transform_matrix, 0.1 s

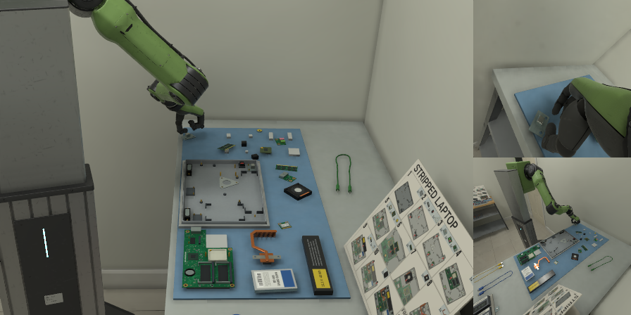R 293 -493 29, 1 -3 -100, 30 -95 3, 8, tips 18 30 106, 18 64 108, 6 44 74, -10 40 66. Base. Camera -1480 -47 978, 82 -28 -49, -31 -95 4
matrix: 0.953 0.303 0.011 0.293 0.303 -0.953 -0.026 -0.493 0.002 0.028 -1.000 0.029; gripper: 0.008; thumb: 0.018 0.030 0.106; index: 0.018 0.064 0.108; middle: 0.006 0.044 0.074; ring: -0.010 0.040 0.066
base: 0.000 0.000 0.000

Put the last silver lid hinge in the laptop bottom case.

matrix: 0.953 0.303 0.005 0.303 0.303 -0.953 -0.017 -0.490 0.000 0.017 -1.000 0.022; middle: 0.006 0.043 0.075
